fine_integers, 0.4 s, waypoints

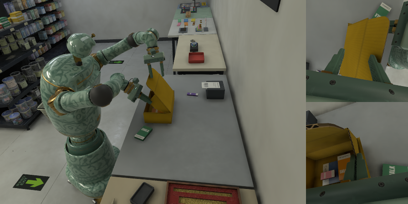R 539 -85 148, 79 -5 -61, -9 -100 -3, 2. L 580 12 260, 13 -34 -93, -99 6 -16, 54. Base. Camera 725 -1025 805, -14 81 -57, 99 11 -9
53916,-8540,14791,28092,-1545,13765,182,58005,1193,26029,20028,-21815,5124,5435,0,0,0

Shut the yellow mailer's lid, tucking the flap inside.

53985,-8502,14761,28113,-1502,13701,42,56092,1171,22312,20040,-21936,5455,5469,14,-14,-2
